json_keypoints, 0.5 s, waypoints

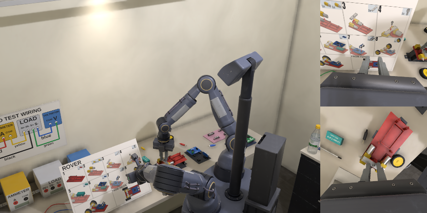R 412 -44 107, 0 0 -100, -95 -32 0, 16. L 415 229 170, 70 -32 -64, -41 -91 1, 23. Base. Camera -422 1185 1232, 50 -72 -47, -83 -56 -1
{"right": {"points": [412.1, -43.2, 227.3, 429.2, -37.7, 107.3, 394.9, -49.3, 107.3]}, "left": {"points": [331.7, 267.6, 246.6, 406.7, 210.0, 169.7, 424.1, 248.9, 169.3]}, "base": [0.0, 0.0, 0.000]}

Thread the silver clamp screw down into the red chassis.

{"right": {"points": [412.1, -42.9, 227.2, 425.5, -32.0, 107.1, 398.2, -55.6, 107.3]}, "left": {"points": [331.7, 267.6, 246.5, 406.7, 210.1, 169.6, 424.1, 248.9, 169.3]}, "base": [-0.1, 0.0, 0.000]}
